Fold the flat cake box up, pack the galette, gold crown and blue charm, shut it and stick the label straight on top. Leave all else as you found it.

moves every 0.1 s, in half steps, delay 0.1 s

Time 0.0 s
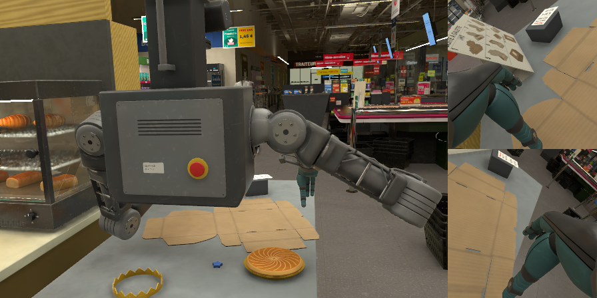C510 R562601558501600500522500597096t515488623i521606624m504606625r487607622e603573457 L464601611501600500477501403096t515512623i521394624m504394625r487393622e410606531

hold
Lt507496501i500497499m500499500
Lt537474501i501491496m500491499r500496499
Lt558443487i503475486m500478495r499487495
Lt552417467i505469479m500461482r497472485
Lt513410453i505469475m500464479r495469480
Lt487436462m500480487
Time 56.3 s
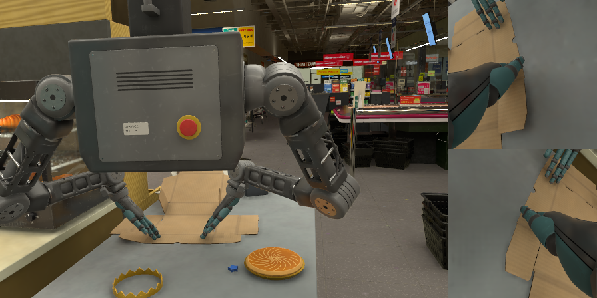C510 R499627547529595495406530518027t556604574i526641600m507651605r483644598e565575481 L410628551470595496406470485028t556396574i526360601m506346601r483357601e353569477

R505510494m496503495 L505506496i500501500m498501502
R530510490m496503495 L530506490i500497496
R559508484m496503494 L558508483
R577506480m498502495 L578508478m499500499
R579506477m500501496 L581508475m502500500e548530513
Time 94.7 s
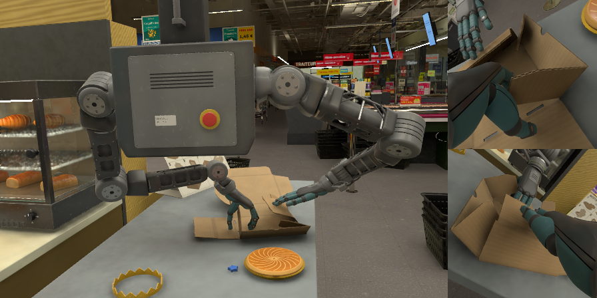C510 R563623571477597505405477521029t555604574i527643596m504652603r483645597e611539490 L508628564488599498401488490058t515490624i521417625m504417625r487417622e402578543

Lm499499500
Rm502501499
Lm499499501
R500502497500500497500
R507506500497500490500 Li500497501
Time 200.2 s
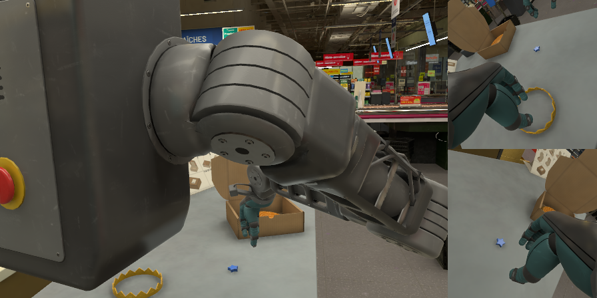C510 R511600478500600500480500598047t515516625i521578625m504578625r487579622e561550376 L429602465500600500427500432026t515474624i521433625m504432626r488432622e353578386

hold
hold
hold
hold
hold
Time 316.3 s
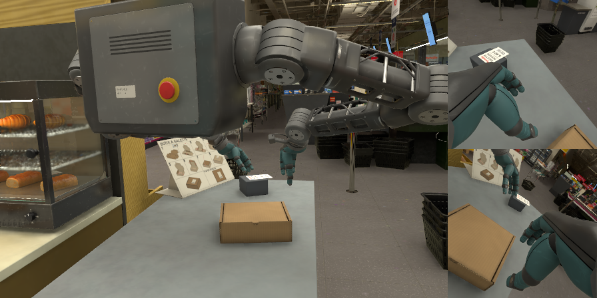C510 R547575539501599517499483599064t515507624i521583625m504587625r488588622e604512441 L518586613553578468467484407064t515492625i521414626m504413625r487413622e406530560

R588466466510512500500t500511500i500489500m500488500r500488500 L527476497488474483500t500500499i500499500m500501500r500505500
R586466464511514498500t500510500i500495500m500488500r500488500 L527476497488474483500t501493499i500503500m500503500r500504500
R586466464511514498500t500507500i500495500m500495500r500495500 L526476499486474482500t500498500i500505500m500505500r500504500
R588466466510514500500t500502500i500498500m500496500r500496500 L526476499486474482500i500505500m500505500
R588466466510514500500i500499500m500499500 L525476496486474482500t500501500i500501500m500502500r500502500
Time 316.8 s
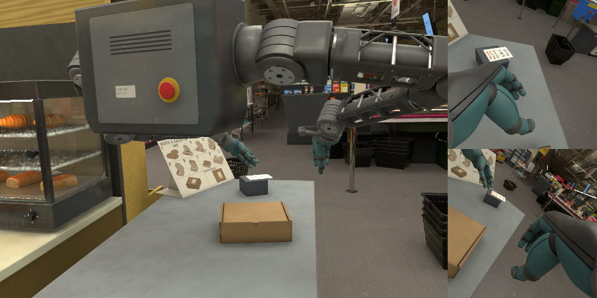C510 R573565528505596527512473596034t515522624i521570625m504572625r488572622e604496414 L527578612573563474489474404044t515482624i521424626m504423625r487424622e408535558

R586466464510514497500t500505499i500496499m500497499 L527476497486474482500t501488498i500507499m500503499
R586466464510514497500t500502500i500499500m500499500 L525478496485472484500t499500500i500502500m499500500
R587466467510512500500t500506499i500496499m500498499e473462440 L527476497486472482500t500492499i500506499m500503499e518518489
R588466466510512500500t500499500i500502500m500500501 L527478497488474483500t499505501i500497500m500500501
R588466466511514498500 L527476497488474483500
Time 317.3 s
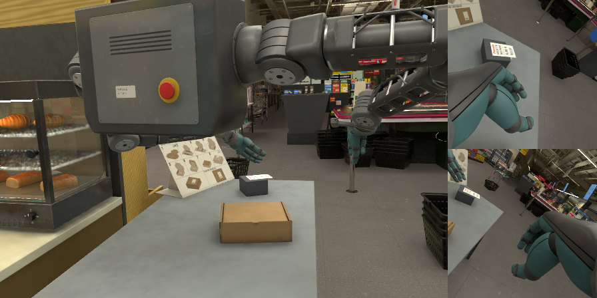C510 R594557520509594534522465591028t515525624i521568625m504569625r488571622e599487400 L533572612586549485505463407036t515477624i521428625m504425625r487424622e411539555

R586466464511514498500 L528476496486474482500
R581468468510514500500 L526478495486474485500i500499500
R550480480506508499500 L517486498492484491500
R518494493 L506496499498494496500
R500500500 L498500503
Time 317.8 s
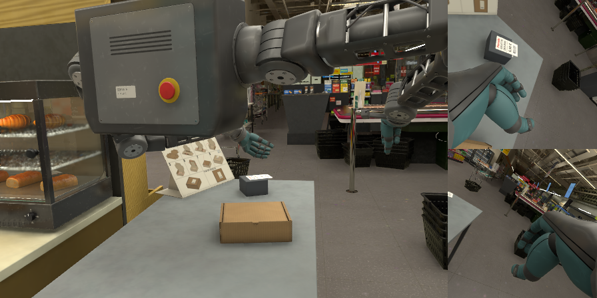C510 R612549512514591540530458586031t515524624i521570625m504570626r488571622e592481390 L539566611593537498518452414042t515481624i521425625m504424626r487424622e418544550

hold
hold
hold
B500500503
B500500511
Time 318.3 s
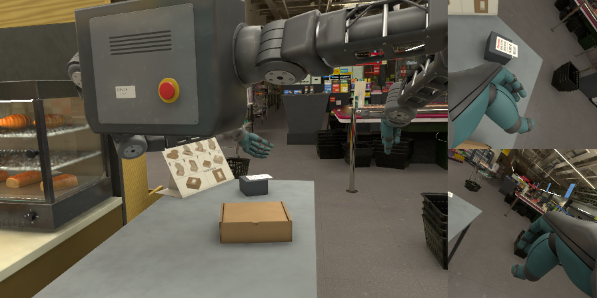C510 R612549512514591540530458586031t515524624i521570625m504570626r488571622e592480390 L539566612593537498518452414042t515481624i521425625m504424626r487424622e418544550

B500500523
B500500535
B500500546
B500500555
B500500564
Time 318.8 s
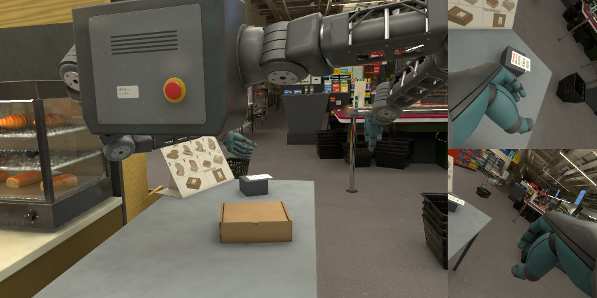C510 R604549529509591541519458589031t515524624i521570625m504570626r488571622e598481402 L520566619592537509528452417042t515481624i521425625m504424626r487424622e409544545

B500500570
B500500575
B500500578
B500500579
B500500578
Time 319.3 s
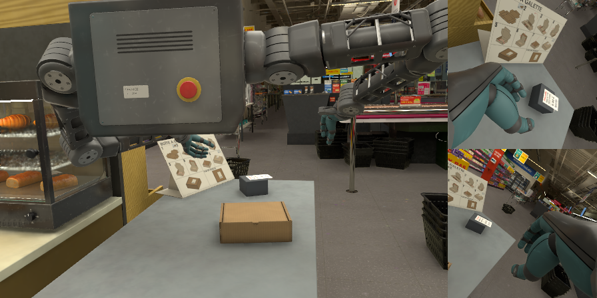C510 R579549564498591542495458591031t515524624i521570625m504570626r488571622e607480438 L474566628586537534549452427042t515481624i521425625m504424626r487424622e387544527

B500500574
B500500569
B500500562
B500500554
B500500544
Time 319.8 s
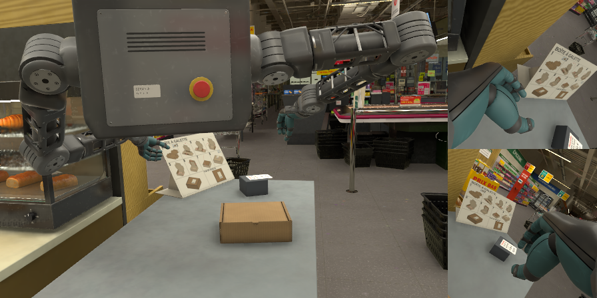C510 R545549591486591540470458586031t515524624i521570625m504570626r488571622e606480482 L426566623574537556567452443042t515481624i521425625m504424626r487424622e369544500

B500500533
B500500522
hold
B506497502
B518490499
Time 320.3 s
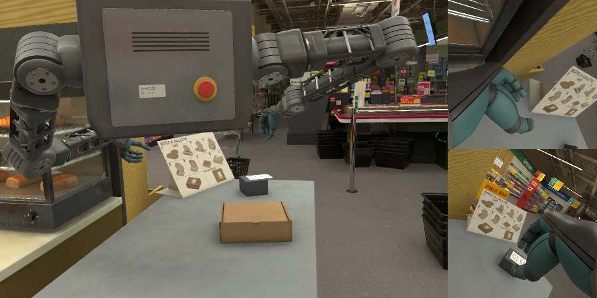C510 R535550596484591538464458584031t515524624i521570625m504570626r488571622e604480492 L415566620570537561571452448042t515481624i521425625m504424626r487424622e366544493

B531482499
B542476499
B549473500
B551471500
B548472500
